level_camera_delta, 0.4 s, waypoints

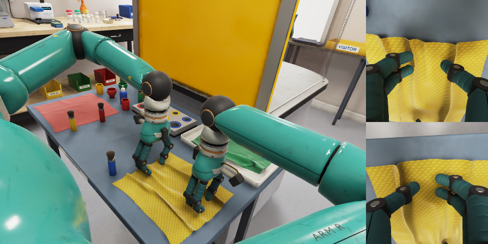R 81 442 391, -1 100 -3, -70 -3 -71, 22, tips 0 -20 144, 12 20 146, -12 20 146. L -52 442 511, -2 100 -3, 70 4 71, 40, tips 0 29 145, 12 -28 146, -12 -28 146. Base. Camera 470, 3 50 86, 100 -7 0

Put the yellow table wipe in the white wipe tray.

R500513501501500499504t500497501i500501501m500502501 L500512500501500499499t500500500i500501500m500501500 B500500500
